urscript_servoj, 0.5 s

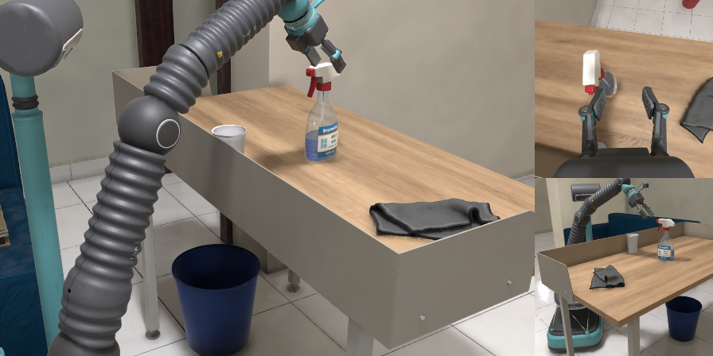R joints -53 19 44 -2 75 4, 453 520 1009, 41 52 -75, 76 -64 -2, 59. Torso joints 134. Camera 462 -866 1322, -9 92 -39, 99 10 1
servoj([-0.9331, 0.3303, 0.7743, -0.0264, 1.3131, 0.0689])
rq_move(98)
set_torso([0.134])

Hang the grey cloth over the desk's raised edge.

servoj([-0.7409, 0.2169, 1.0221, 0.0540, 1.3238, -0.0515])
